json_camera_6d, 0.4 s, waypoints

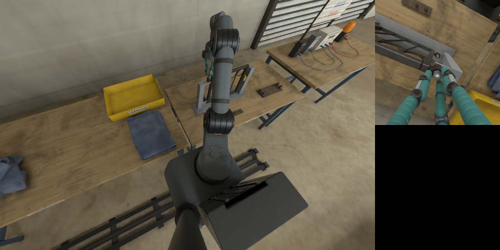R 151 -346 864, 0 49 87, 2 87 -49, 27. Base. Camera 930, 0 -49 -87
{"arm": {"position": [0.151, -0.346, 0.864], "rotation": [1.000, -0.017, 0.011, 0.020, 0.872, -0.489], "gripper": 0.027}, "base": [0.000, 0.000, 0.000]}

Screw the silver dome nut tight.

{"arm": {"position": [0.151, -0.346, 0.864], "rotation": [0.889, 0.400, -0.225, -0.459, 0.772, -0.440], "gripper": 0.010}, "base": [0.000, 0.000, 0.000]}
